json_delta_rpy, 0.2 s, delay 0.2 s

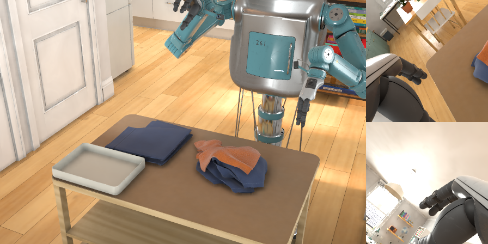R 631 -176 1406, 91 0 -42, 42 0 91, 59, tips 12 10 126, 26 83 129, 3 85 129. L 473 230 1058, 0 0 -100, -100 0 0, 96, tips 15 12 123, 21 -106 124, 4 -106 125. Base. Camera 2005 471 1829, -80 -37 -47, -42 91 0

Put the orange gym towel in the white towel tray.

{"right": {"position": {"x": -16.6, "y": 2.4, "z": -40.8}, "rotation": {"roll": -0.1, "pitch": 5.8, "yaw": 0.0}, "grip": 0.93}}
